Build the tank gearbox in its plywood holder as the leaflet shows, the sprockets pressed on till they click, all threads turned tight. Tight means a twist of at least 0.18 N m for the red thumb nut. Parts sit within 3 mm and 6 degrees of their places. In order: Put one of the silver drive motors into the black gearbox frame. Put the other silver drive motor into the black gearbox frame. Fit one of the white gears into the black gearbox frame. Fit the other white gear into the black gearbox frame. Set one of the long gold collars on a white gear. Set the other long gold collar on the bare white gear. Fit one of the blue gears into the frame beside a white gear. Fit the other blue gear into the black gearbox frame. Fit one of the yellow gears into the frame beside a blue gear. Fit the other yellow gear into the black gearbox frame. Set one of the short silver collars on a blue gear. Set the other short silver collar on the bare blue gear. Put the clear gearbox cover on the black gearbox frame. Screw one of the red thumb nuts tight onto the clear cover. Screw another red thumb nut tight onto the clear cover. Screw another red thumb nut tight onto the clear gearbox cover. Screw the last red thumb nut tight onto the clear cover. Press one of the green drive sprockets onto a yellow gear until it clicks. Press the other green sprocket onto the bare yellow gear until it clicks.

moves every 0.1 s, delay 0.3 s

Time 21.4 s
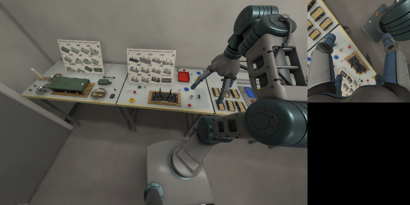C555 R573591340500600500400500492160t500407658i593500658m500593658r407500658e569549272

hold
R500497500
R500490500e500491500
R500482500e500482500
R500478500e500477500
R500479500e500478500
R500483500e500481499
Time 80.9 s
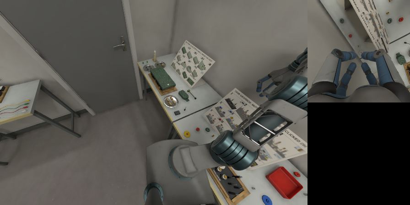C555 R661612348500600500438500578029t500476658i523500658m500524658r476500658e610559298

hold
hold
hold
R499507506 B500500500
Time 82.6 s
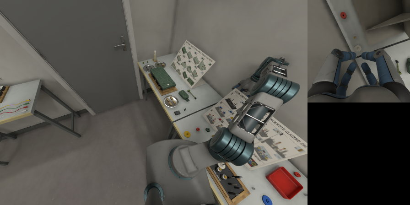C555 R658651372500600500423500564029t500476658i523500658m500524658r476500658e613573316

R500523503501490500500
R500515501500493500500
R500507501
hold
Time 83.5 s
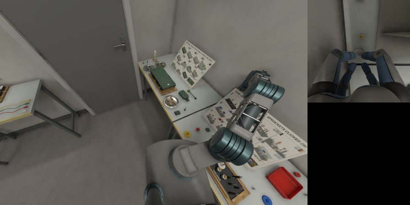C555 R658673375500600500406500534029t500476658i523500658m500524658r476500658e617583322

R500518500
R500514500
R500511501
R500506501
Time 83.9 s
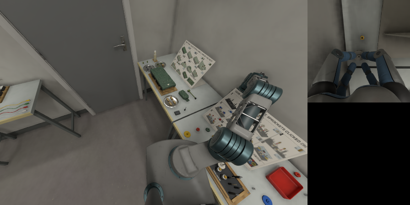C555 R659679375500600500406500534029t500476658i523500658m500524658r476500658e617586322

hold
hold
Rt500506500i495500500m500494500r505500500
hold
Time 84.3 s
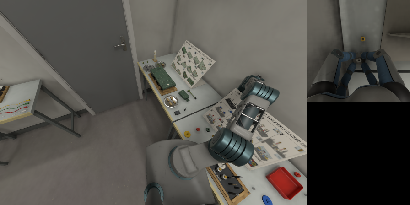C555 R659683375500600500406500534029t500476658i523500658m500524658r476500658e618589323

Rt500506500i495500500m500494500r506500500
R499501500500499500500t500506500i494500500m500494500r506500500
Rt500501500i499500500m500499500r506500500
Rt500504498i496500498m500495498r504500498
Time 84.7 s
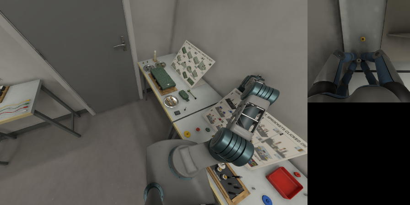C555 R659683375500600500406500534020t500481658i520500658m500520658r480500658e618589323

Rt500507496i491500495m500491495r508500495
Rt500510495i486500493m500486493r513500493
R500498499i486500493m500486493r513500493
R500490499
R500477500
R500464500
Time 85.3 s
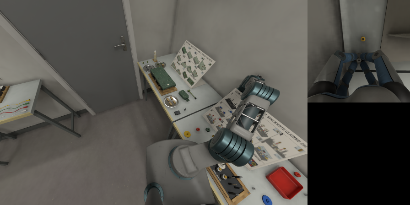C555 R659683375500600500406500534019t500482658i519500658m500519658r482500658e618589323

R499455500
R500448500
R500445500
R500444500
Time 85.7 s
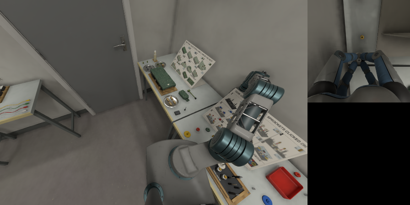C555 R659669375500600500406500534019t500482658i519500658m500519658r482500658e616582321

R500444500e495489496
R499444500
R500446500
R499449500
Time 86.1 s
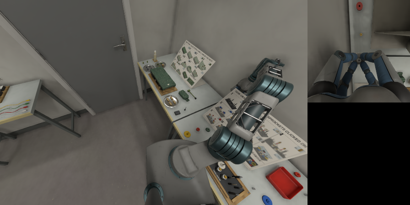C555 R659646375500600500406500534019t500482658i519500658m500519658r482500658e613575318

R496452499500501500500e493491508
R488454492500504500500e487482500
R477459486500506500500
R465473477
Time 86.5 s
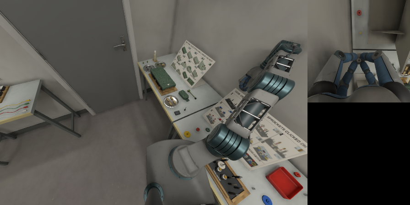C555 R658624374500600501406500534019t500482658i519500658m500519658r482500658e611571320

R457486471
R453494469
R453496470499501501500
R453497470
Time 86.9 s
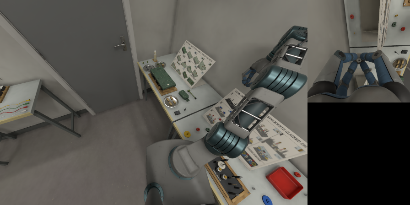C555 R645612366501600501408500539019t500482658i519500658m500519658r482500658e601557309

R453497470
R452497469
R455500472
R465506478
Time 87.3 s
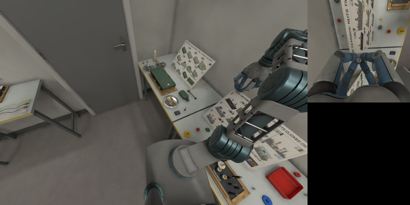C555 R626611353501600501408500540019t500482658i519500658m500519658r482500658e588548291

R477510485
R489508493
hold
hold
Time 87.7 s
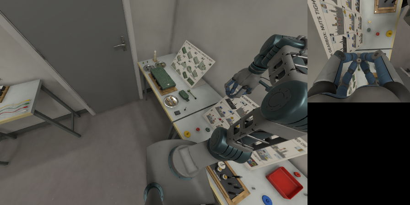C555 R611612343500600500408500540019t500482658i519500658m500519658r482500658e580546277

hold
hold
B498500498
B491500489
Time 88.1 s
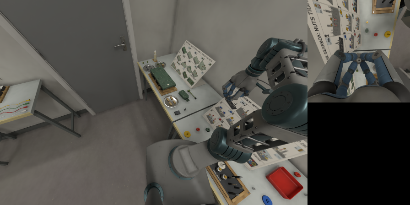C555 R610613343500600500408500540019t500482658i519500658m500519658r482500658e580546277

B479500474
B466501458
R501499497501501500500 B455502446
R501499498 B448503437
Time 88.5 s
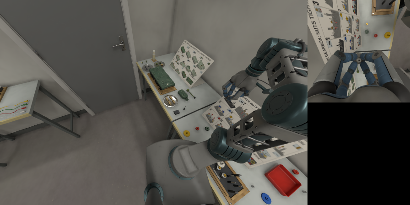C555 R610613342500600500408500540019t500482658i519500658m500519658r482500658e580546276

B444503433
R500500499 B443504433
B446503436
B453503444
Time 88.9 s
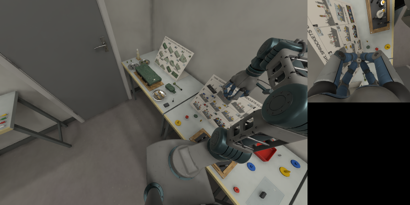C555 R610613342500600500409500541019t500482658i519500658m500519658r482500658e580546277

B462502456
R499500502 B473501469
R499500502 B486501485
R498500503
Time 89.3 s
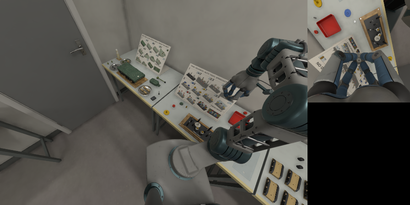C555 R610613343500600501409499541019t500482658i519500658m500519658r482500658e580546277

hold
hold
hold
R497507497 B500500500
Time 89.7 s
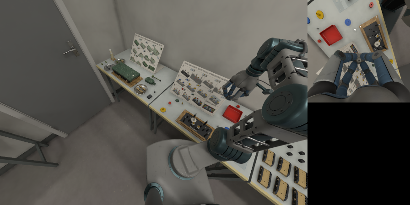C555 R610613343500600500409500541019t500482658i519500658m500519658r482500658e580546276

R493516494
R487526488
R483534485
R480542482
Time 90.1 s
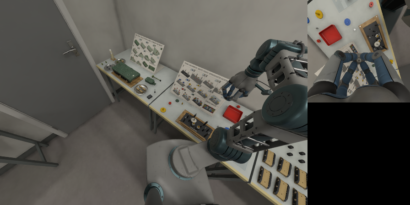C555 R609616341500600500409500541019t500482658i519500658m500519658r482500658e579546275

R478546480
R477548479
R477547479e503500492
R478546481e508499496
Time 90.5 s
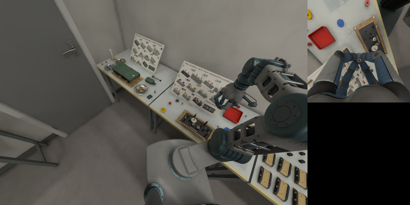C555 R601633334500600500409500541019t500482658i519500658m500519658r482500658e577546269

R481542482e510499502
R485533486e508499505
R490524490e506500507
R494516495
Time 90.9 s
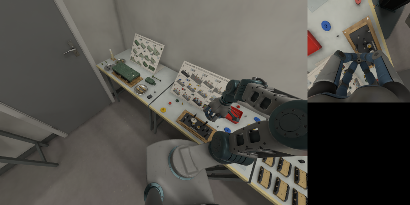C555 R592653326500600500409500541019t500482658i519500658m500519658r482500658e580546268

R497511498
R499507500
R500505500
hold
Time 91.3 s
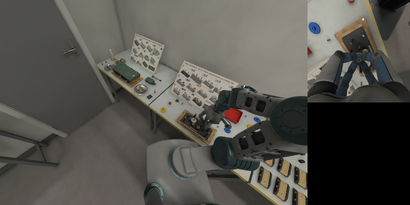C555 R589660323500600500409500541019t500482658i519500658m500519658r482500658e581546270

hold
R500500500
hold
hold
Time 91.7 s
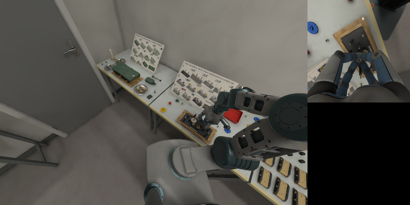C555 R589662323500600500409500541019t500482658i519500658m500519658r482500658e582546272

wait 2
R500501500
R500503501e503502502
R500504500e503503502
R501504499e502502502
R500504500e501502502
R500504501e501502503
R500503500
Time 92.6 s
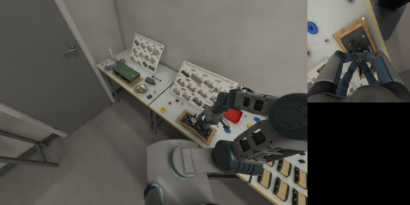C555 R589663324500600500409500541019t500482658i519500658m500519658r482500658e582546273

hold
hold
hold
R500508500
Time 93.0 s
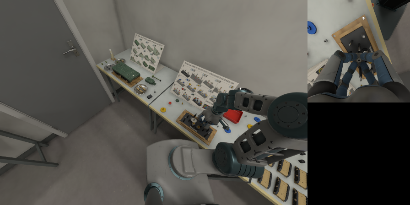C555 R589665323500600500409500541019t500482658i519500658m500519658r482500658e583547274

R500515500
R500517501e503507514
R500514500e502507509
R500511500e502506507
R500508500e500503505
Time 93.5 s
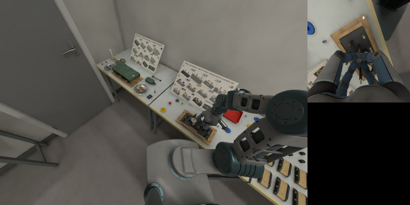C555 R589669323500600500409500541019t500482658i519500658m500519658r482500658e583548278

Rt500506496i490500495m500490495r509500495e501502502
Rt500500498i498500498m500498498r501500498
Rt500496499i503500499m500503499r496500499
Rt500495500i504500499m500504499r495500500
